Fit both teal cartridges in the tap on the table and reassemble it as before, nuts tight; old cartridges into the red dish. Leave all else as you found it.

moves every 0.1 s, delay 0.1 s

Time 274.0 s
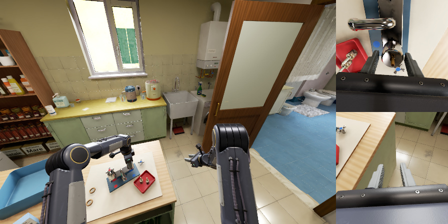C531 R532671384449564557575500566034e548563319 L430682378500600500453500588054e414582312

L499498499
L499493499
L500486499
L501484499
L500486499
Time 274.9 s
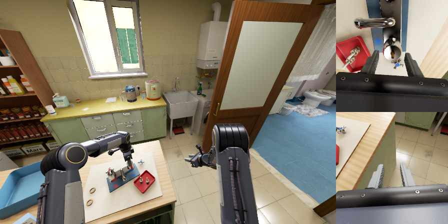C531 R532671384449564557575500566034e548563320 L430676378500600500453500588054e415579310

hold
hold
hold
hold
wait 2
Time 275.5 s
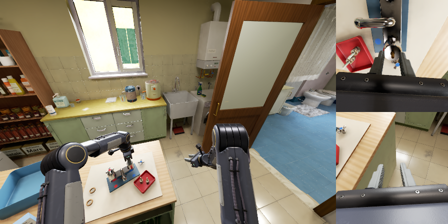C531 R532671384449564557575500566034e548563320 L430675378500600500453500588024e415579310

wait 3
L500500499
L500503499
L499507499
L499509499
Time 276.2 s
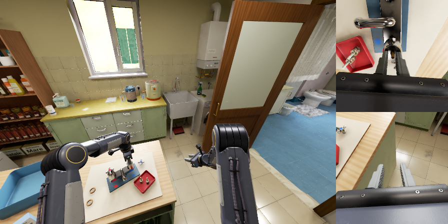C531 R532671384449564557575500566034e548563320 L430676378500600500453500588016e415579311

L500508499
L500511499
L500515499
L500519499
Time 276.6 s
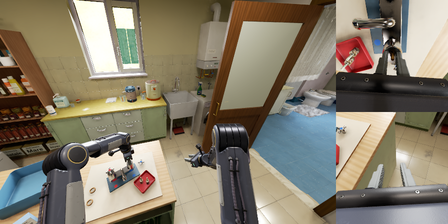C531 R532671385449564557575500566034e547563320 L429678379500600500452500588016e414580312

L500522499
hold
hold
hold
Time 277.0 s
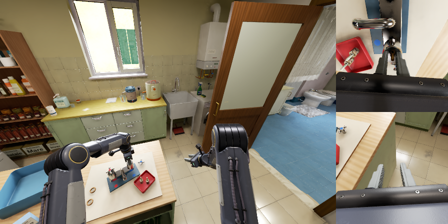C530 R532671385449564558575500566034e547564321 L429678380500600500452500588016e414581313

L500513499
L500505499
L500498499
L501491499500500500534
L502484500501499500500
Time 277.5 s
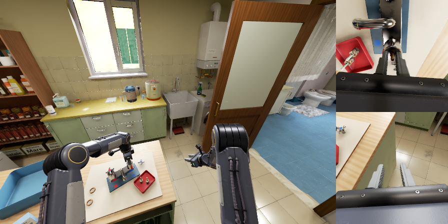C531 R532671385449564557575500566034e548563320 L429677378500600499452501588016e415580311

L505483503501496500500
L511495509500491500500
L517506515500486500500
L519511519500484500500
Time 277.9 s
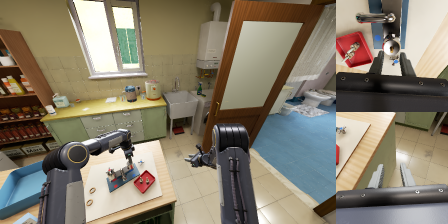C531 R532671384449564557575500566034e548563320 L432673380500600500447500585040e417579312

L519511519500483500500
L518511517501483500500
L517512516501484500500
L514519514500487500500
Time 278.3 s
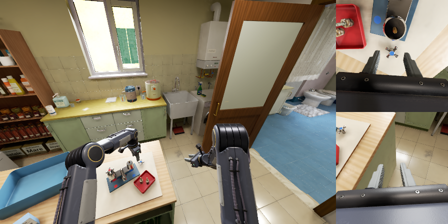C531 R532671384449564557575500566034e548563319 L439678388500600500427500569050e425586318

L511527511500491500500
L506527505
L502521501
L500512499
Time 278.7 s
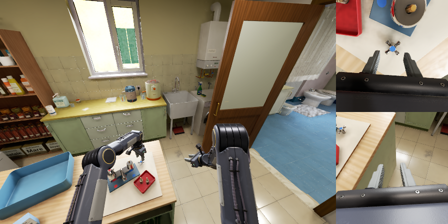C531 R532671384449564557575500566034e548563319 L444688393500600499419500558050e431596323

hold
hold
hold
L499503499
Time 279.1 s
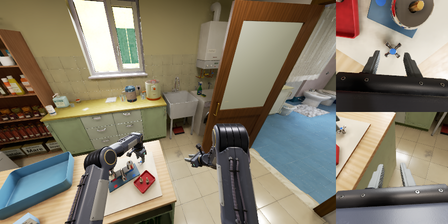C531 R532671384449564557575500566034e548563319 L444691393500600500419500558050e431598324

L498509499
L498516499
L499519500
L500515499
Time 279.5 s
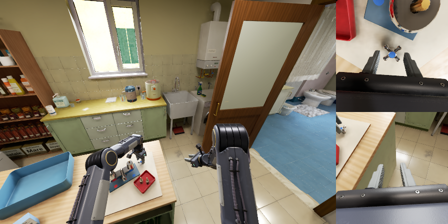C531 R532671384449564557575500566034e548563319 L444696393500600500419500558050e431601324

L500510499500500500460
L500505499501500500460
L500503499501500500460
L499500499500500500460
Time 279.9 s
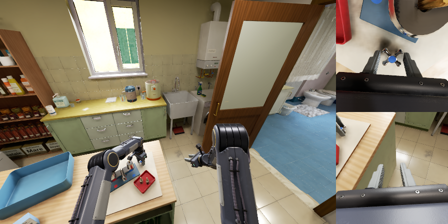C531 R532671384449564557575500566034e548563319 L444700394500600500419500558041e431604325

L499499499500500500465
L500499499
hold
hold
L500497499
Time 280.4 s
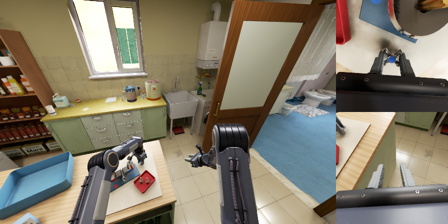C531 R532671384449564557575500566034e548563319 L444701394500600500419500558030e431604325

L500486499
L499473498
L497460496500501500500
L495456493500504500500e490474491
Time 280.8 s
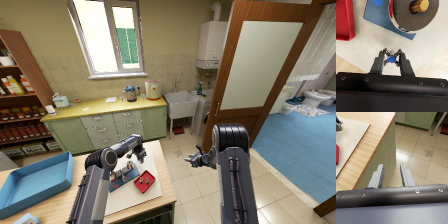C531 R532671384449564557575500566034e548563319 L444693393500600501419500559030e431600324

L495466493500509500500
L494481493499515500500
L493488493499518500500
L493488492500518500500
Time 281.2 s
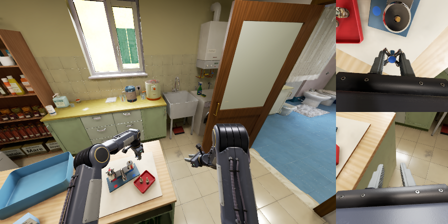C531 R532671384449564557575500566034e548563319 L441681391500600500430500571030e427591320

L493487491500518500500
L492486490500518500500
L491486490500518500500
L491487490500518500500
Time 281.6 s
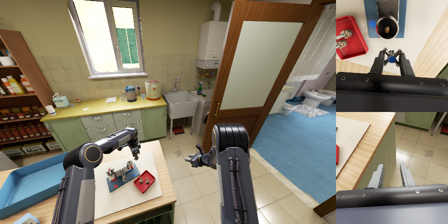C531 R532671384449564557575500566034e548563319 L438675387500600500451500587030e422586317

L492487490500518500500
L492487490500518500500
L491487490500518500500
L492487490500518500500
